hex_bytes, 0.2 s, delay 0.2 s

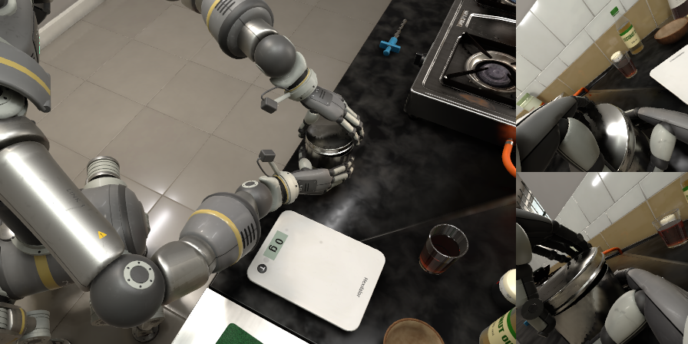R 137 724 571, 34 24 91, 94 -4 -34, 81, tips 12 -9 103, 17 93 101, 3 92 104, -11 90 102, -24 84 88. L 134 668 569, 11 99 -4, -94 12 31, 81, tips 14 12 102, 18 -98 98, 4 -99 101, -11 -96 99, -24 -89 85. Camera 1623, -1 81 59, 100 1 0

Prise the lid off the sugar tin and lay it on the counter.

8008007FF8008008001678008008008008008008008008008008008008008008007FE7E87557B37FB800000800800800800800800800800800800800800800800800
